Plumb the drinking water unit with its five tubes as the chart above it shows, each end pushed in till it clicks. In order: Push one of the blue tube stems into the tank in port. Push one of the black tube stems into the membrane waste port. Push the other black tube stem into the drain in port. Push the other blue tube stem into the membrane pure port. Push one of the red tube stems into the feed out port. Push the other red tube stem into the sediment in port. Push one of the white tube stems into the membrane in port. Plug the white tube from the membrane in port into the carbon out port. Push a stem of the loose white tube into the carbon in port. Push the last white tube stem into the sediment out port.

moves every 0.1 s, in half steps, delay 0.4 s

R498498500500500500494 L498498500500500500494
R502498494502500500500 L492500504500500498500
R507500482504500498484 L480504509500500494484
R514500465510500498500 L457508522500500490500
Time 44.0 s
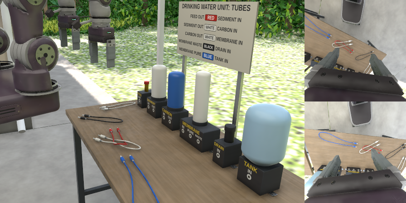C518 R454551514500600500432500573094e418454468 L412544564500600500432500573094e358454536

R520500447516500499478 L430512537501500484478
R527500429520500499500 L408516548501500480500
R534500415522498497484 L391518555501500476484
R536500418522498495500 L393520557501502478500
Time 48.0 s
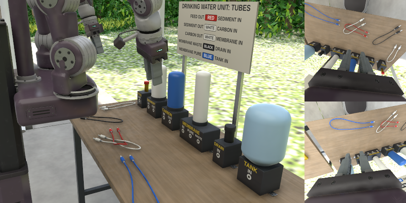C518 R501553464511595528452480586027e441455458 L440553586529595491460520589028e401455543

R500542500e500542500 L500542500e500542500
R500538500e498542500 L500538500e498542498
R498540500e498542500 L498540498e500542498
R498542500e500542500 L498542500e500542500
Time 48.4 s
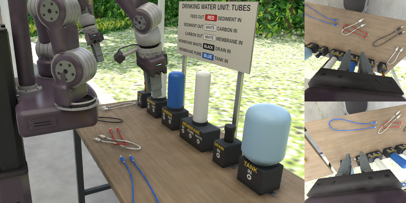C518 R501564464510595528452480585027e442464458 L440564586529595491460520589028e401463543

R500542500e500542500 L500542500e500542500
R502540500e500542500 L500540500e500542500
R500540500e500542500 L500540500e500542500
R500538500e498542500 L500540500e500542500
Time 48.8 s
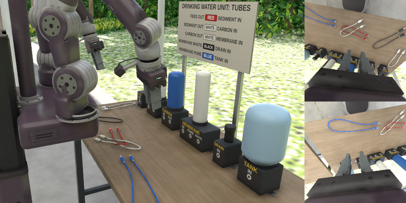C518 R501573464511595528452480585027e442473458 L440573586529595492460520589028e401472543

R500540500e500542500 L500540500e500542498
R500540500e500542500 L500540500e500542498
R500542500e500542500 L500542500e500542500
R500542498e500542500 L500540500e500542500
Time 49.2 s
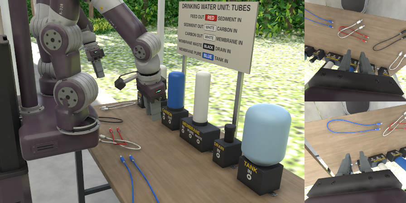C518 R501582464511595528452480585027e442482458 L440582586529595491460520589028e401481544

R500536500e496542502 L500536500e498540496
R500524500e490540502 L500526500e496538490
R498512500e492524502 L500514500e496524492
hold
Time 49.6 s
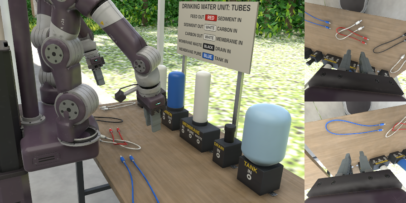C518 R501591464511595528452480585027e442491458 L440591586529595491460520589028e401491543

hold
R500502500 L500500500
hold
hold
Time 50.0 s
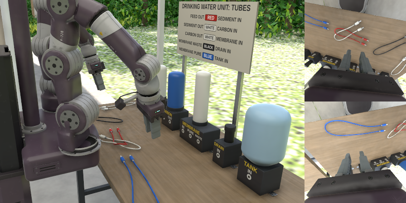C518 R501596464511595528452480586027e441499458 L440596586529595492460520589028e400498542

R498508510500492498500
R493520524500480494500
R486536545500466490500
R481550565503452486500
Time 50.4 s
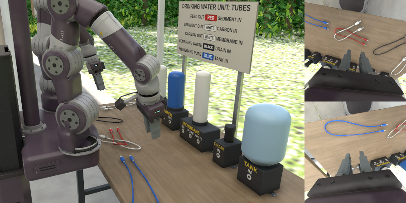C518 R501596464511595528452480586027e441499458 L440596586529595491460520589028e400498542

R474564583507438482500
R470572595511430480500
R465576599513426481500e571532517
R466576597517426483497e581544530 Le500498502
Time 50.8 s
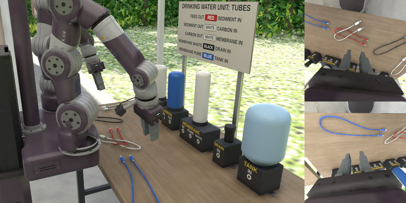C518 R499602471510595530436483575027e442499458 L440596586529595492460520589028e400498542

R466574597519426485500e582556542 Le502494504
R466572597521430487500e574568549 Le502494504
R466572595522436491500
R468568591520444495500
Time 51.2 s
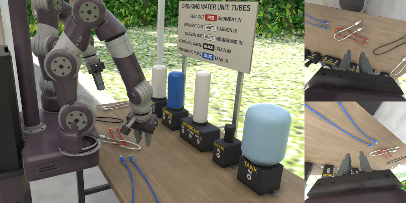C518 R492618492504591541405490531027e455504460 L440596586529595492460520589028e400499542

R472560577514460497500
R477550561510474496500e510560541 Le500498500
R484532541508488498500e497542522 Le500498502
R491518524e495524512
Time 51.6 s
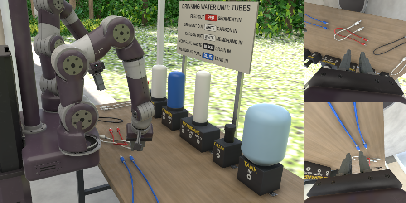C518 R485635513487585551402497480024e472518471 L440596586529595492460520589028e401498542

Re498510506
R500500502
hold
hold
